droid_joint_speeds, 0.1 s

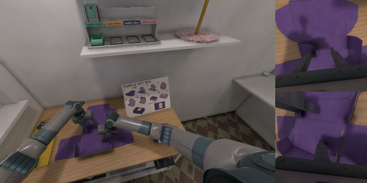R joints 36 8 -63 80 47 -70 60, 542 113 15, 3 42 -91, -6 -91 -42, 0. L joints 44 24 -51 70 56 -84 28, 661 181 44, -1 -18 -98, -7 -98 18, 72. Torso joints 908. Base. Camera 133 -25 820, 71 -22 -67, -30 -96 0

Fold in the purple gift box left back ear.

[0.00, 0.00, 0.00, 0.00, 0.00, 0.00, 0.00, 1.00, -0.02, -0.02, 0.02, -0.09, 0.03, 0.06, -0.08, 0.44, 0.000, 0.000, 0.000, 0.00]
